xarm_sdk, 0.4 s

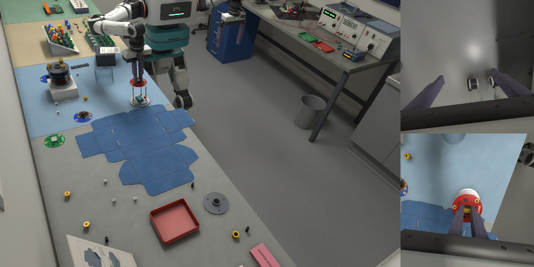R 511 -391 135, -1 0 -100, -9 100 0, 17. L 491 156 234, 0 0 -100, 0 -100 0, 128. Base. Camera 1681 -834 948, -59 44 -68, 51 85 11
right.set_servo_cartesian([511.0, -390.8, 134.6, 179.9, -0.3, -175.0])
right.set_gripper_position(111)
left.set_servo_cartesian([490.9, 155.5, 234.2, 180.0, 0.0, 0.1])
left.set_gripper_position(850)
base.move(0.0, 0.0, 0.0)

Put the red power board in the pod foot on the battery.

right.set_servo_cartesian([515.1, -387.4, 122.6, 179.9, 0.1, -175.0])
right.set_gripper_position(0)
left.set_servo_cartesian([490.6, 155.3, 234.6, 180.0, 0.0, 0.1])
